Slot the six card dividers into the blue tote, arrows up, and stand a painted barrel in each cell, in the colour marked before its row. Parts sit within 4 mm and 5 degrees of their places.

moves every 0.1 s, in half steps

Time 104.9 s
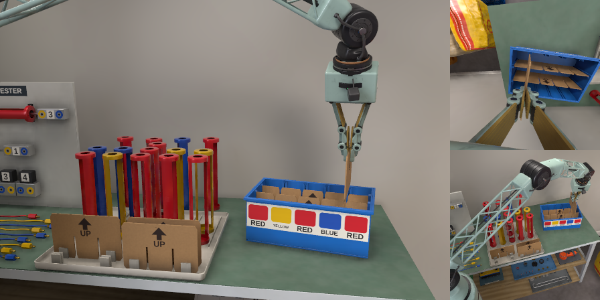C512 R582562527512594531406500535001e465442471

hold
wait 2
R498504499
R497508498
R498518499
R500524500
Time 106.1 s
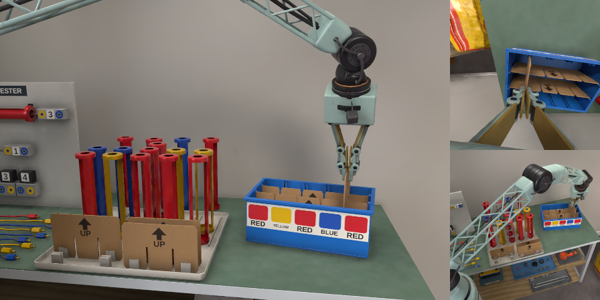C512 R582577527511594531406500535001e468450472

R500582500
R498570499
R500554500
R500534500
R500524500498500499517
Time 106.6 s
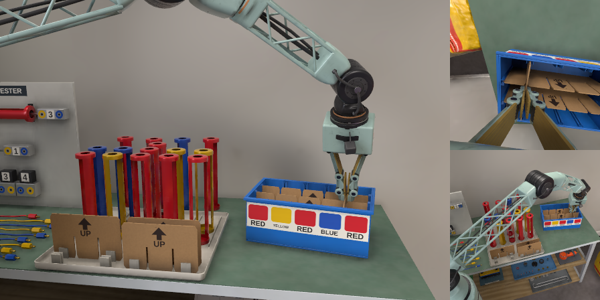C512 R582594527512594532406500535001e471459473

R500512500
R500502500500500500500
R500500500
hold
hold
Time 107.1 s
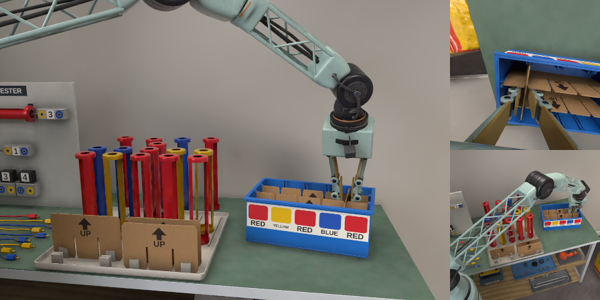C512 R582595527512594531406500535023e471460473

hold
hold
R500486500
R500468500
R498440499500498500500
R492424497498496499500
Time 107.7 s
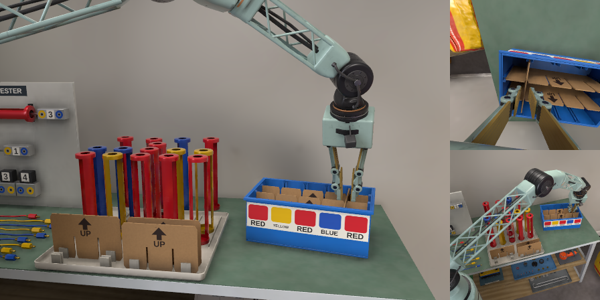C512 R582587527512594531406500534023e470456472

R478428493497490500500
R459440491496484499500
R441466485496476499500
R422482480494468498500
R414494477491464498500
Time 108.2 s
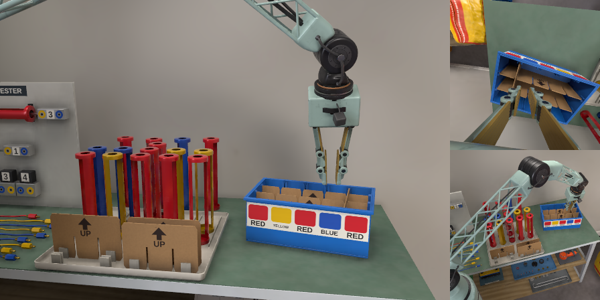C512 R568576523509595530401505515023e463438471

R410498476490462500500
R410500476490462500500
R408502475492460501500
R408502475492460501500
R408500475490462500500
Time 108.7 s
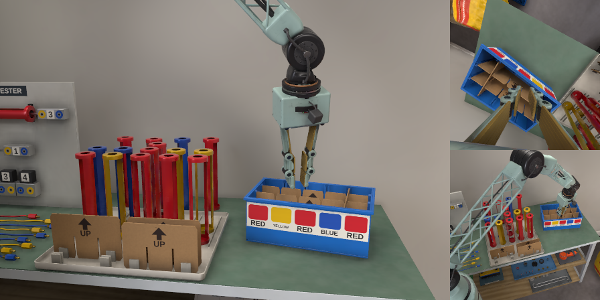C512 R544576517504597526402509481023e454421469

R410500476490462500500
R410500476490462500500
R411502475489462501500
R408500475490462500500
R407502476490460500500
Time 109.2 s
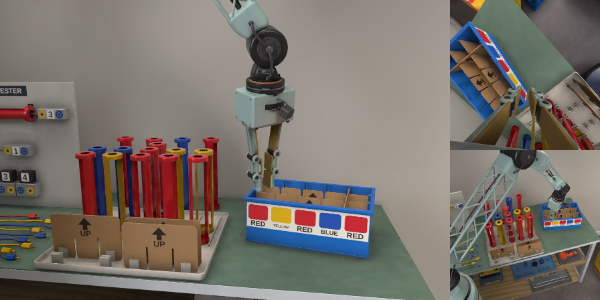C512 R521576511501598519415511449023e444408470

R408502475490460500500
R410502476490462500500
R410502476490462500500
R410500476490462500500
R410500476489462501500
